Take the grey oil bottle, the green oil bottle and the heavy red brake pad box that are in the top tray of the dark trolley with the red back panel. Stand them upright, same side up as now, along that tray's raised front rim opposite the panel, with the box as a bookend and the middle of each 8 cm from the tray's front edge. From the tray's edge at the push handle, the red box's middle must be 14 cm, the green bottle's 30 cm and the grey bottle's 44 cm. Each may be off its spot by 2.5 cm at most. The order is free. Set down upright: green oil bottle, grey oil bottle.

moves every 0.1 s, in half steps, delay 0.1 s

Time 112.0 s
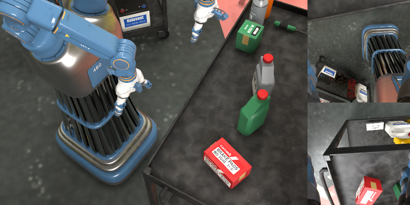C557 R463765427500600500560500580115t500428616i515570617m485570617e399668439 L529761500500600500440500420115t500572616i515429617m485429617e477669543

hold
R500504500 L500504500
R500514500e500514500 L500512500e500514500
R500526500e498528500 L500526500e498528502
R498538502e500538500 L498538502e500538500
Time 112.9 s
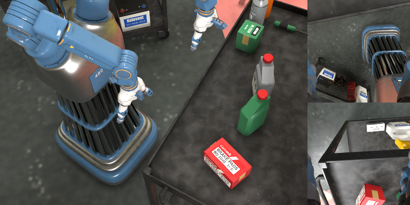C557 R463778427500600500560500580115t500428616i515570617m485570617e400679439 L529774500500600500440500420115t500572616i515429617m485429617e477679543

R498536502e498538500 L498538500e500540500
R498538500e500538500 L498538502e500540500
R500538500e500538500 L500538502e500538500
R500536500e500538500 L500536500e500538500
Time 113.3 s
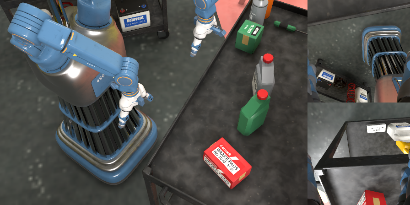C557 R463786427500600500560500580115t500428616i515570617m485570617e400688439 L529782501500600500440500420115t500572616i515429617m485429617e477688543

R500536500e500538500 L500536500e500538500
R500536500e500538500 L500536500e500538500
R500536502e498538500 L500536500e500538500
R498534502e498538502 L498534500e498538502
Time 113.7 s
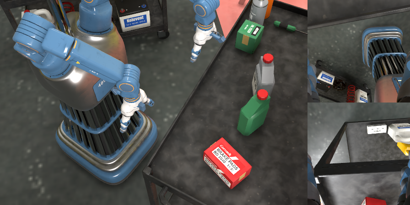C557 R463795427500600500560500580115t500428616i515570617m485570617e400696439 L529791500500600500440500420115t500572616i515429617m485429617e477697543

R498528500e494536504 L498526500e496536504
R500514500e496522502 L498514502e496522502
hold
L500500500
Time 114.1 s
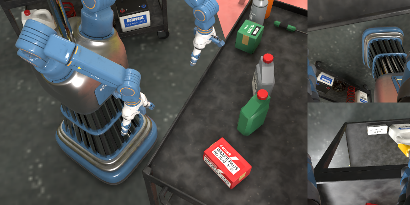C557 R463799427500600500560500580115t500428616i515570617m485570617e399703439 L529795500500600500440500420115t500572616i515429617m485429617e477704543

hold
hold
hold
R518500493496502496500
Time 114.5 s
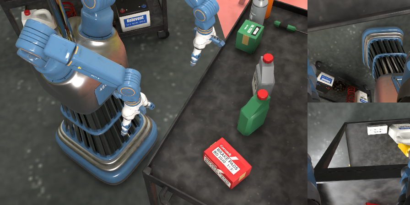C557 R463799427500600500560500580115t500428616i515570617m485570617e399703439 L529796500500600500440500420115t500572616i515429617m485429617e477704543

R541500484491504490500
R563498477487504485500
R578496470483506481500
R590498466479506479500
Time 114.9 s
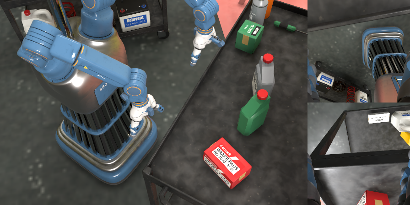C557 R474799423508599492563501578115t500428616i515570617m485570617e403705440 L529796500500600500440500420115t500572616i515429617m485429617e477704543

R594498465479508477500
R598496463479508477500
R598496463477508477500
R598496463477506475500
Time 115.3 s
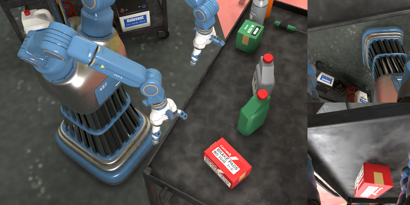C557 R495799415523594476567502574115t500428616i515570617m485570617e414710442 L529796500500600500440500420115t500572616i515429617m485429617e477704543

R598496463477506475500
R596496463477508477500
R596496465477508477500
R588496466479506477500
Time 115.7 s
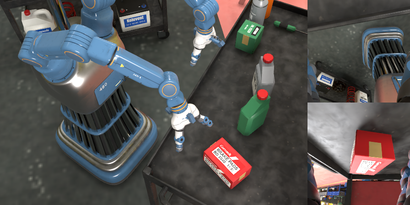C557 R516798407537584460572502570115t500428616i515570617m485570617e427719447 L529796500500600500440500420115t500572616i515429617m485429617e477704543

R576496472483506481500
R557496479487504485500
R539498486491502490500
R518498493494502494500
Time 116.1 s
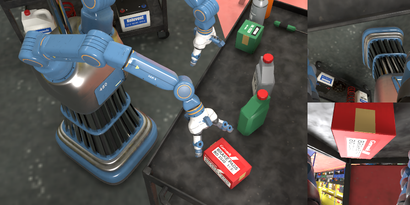C557 R531798401545574450574500567115t500428616i515570617m485570617e437730451 L529796500500600500440500420115t500572616i515429617m485429617e477704543

R504498496
hold
hold
R506512492
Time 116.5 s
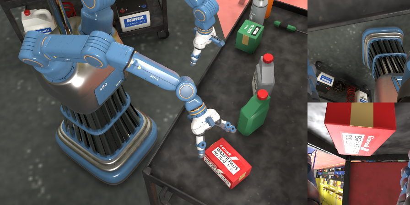C557 R533798400546572448575500566115t500428616i515570617m485570617e439733452 L529796500500600500440500420115t500572616i515429617m485429617e477704543

R517524483500498500500
R523536475
R525538473
R521534475
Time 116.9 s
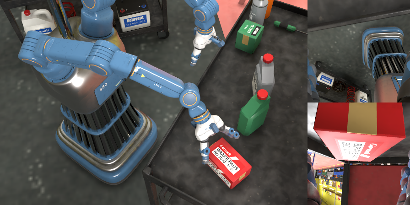C557 R537804396546572448574500567115t500428616i515570617m485570617e441741450 L529796500500600500440500420115t500572616i515429617m485429617e477704543

R517528479t500501500i500497500m500497500
R513522483t500505500i500495500m500495500
R511516487
R504508492t500504500i500496500m500496500
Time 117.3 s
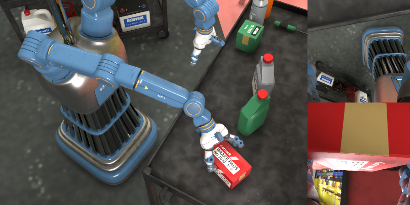C557 R540810392546572448574500567113t500431616i515567618m485567618e444756448 L529796500500600500440500420115t500572616i515429617m485429617e477704543

Rt500504500i500496500m500496500
R500498502t500504500i500496500m500496500
R500500502t500504500i500496500m500496500
Rt500504499i500496499m500496499
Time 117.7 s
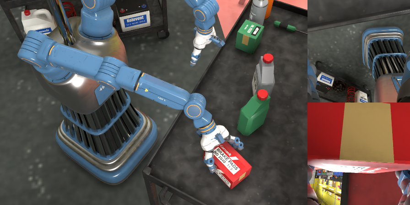C557 R541811391546572448574500567103t500436616i515562618m485562618e445760448 L529796500500600500440500420115t500572616i515429617m485429617e477704543

Rt500504500i500496500m500496500
Rt500504500i500496500m500496500
Rt500505500i500495500m500495500
hold
Rt500499500i500496500m500496500
Ri500496500m500496500
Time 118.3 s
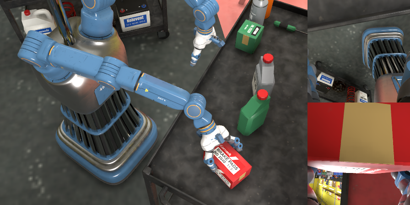C557 R541811391546572448574500567091t500442616i515555618m485555618e445760448 L529796500500600500440500420115t500572616i515429617m485429617e477704543

Ri500495500m500495500
hold
Ri500501500m500495500
Ri500499500m500500499
Rt500510501i500492500m500493500
Rt500521500i500483499m500486499
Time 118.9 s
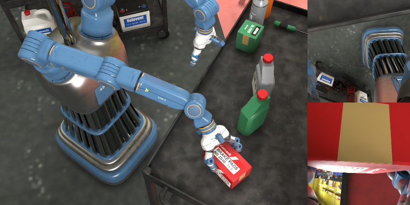C557 R541811391546572448574500567089t500440616i515553617m485551617e445760448 L529796500500600500440500420115t500572616i515429617m485429617e477704543

Rt500528499i500478498m500479498
Ri500478498m500479498
R498496502t500527498i500476497m500477497
hold
hold
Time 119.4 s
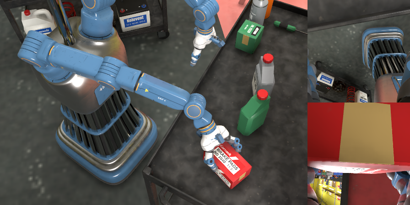C557 R541811391546572448574500567084t500444616i515551617m485550617e445760448 L529796500500600500440500420115t500572616i515429617m485429617e477704543

hold
R496474502
R492454504
R484440505498510498500
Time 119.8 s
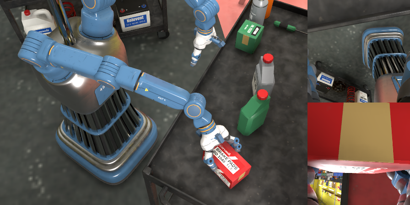C557 R540810391546573449574500567084t500444616i517551617m486550617e445759448 L529796500500600500440500420115t500572616i515429617m485429617e477704543

R473438513498520498500
R469456514498528500500t500526496i492474496
R467470512498534500500
R463484514498538500500
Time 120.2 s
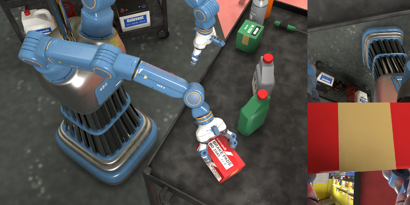C557 R535801393537572442585500553079t500446617i520551617m485544618e444746451 L529796500500600500440500420115t500572616i515429617m485429617e477704543

R463484516498538498500i490474496m500482496
R461486518498536500500
R459486516498536500500
R459490516500538500500
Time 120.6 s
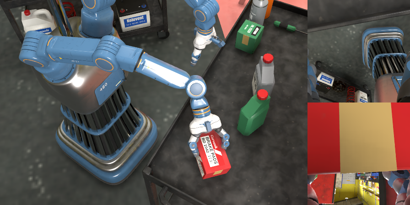C557 R527800396519572433596500527079t500446616i520551617m485544618e445743456 L529796500500600500440500420115t500572616i515429617m485429617e477704543

R459490516500538500500i489474496m502482496
R459490518498536500500
R459490518498536502500
R459490518500538500500
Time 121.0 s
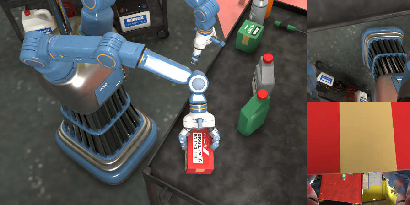C557 R518800399499572431600500499079t500446616i519551617m485544618e446743460 L529796500500600500440500420115t500572616i515429617m485429617e477704543

R459492516498538500500i488474496m503482496
R461494514498536502500
R463494514500536502500
R467500512500532500500i487474495m504482496
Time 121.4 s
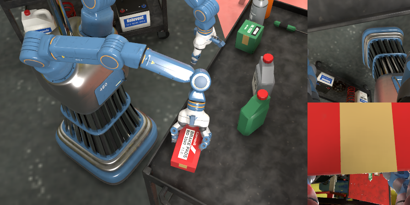C557 R510800402480572434596500471079t500446616i519552618m484544618e448748462 L529796500500600500440500420115t500572616i515429617m485429617e477704543

R473508511498526500500
R482518509
R488522505500504502500
R494510506
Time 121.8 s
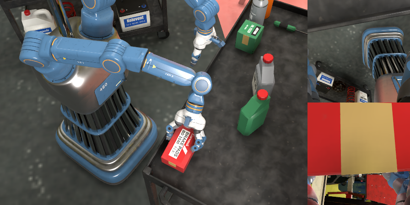C557 R505804403470572438590500456079t500446616i517552618m484544618e449753461 L529796500500600500440500420115t500572616i515429617m485429617e477704543

R498498504
R498490504498500500500i488473495m506482496
hold
hold
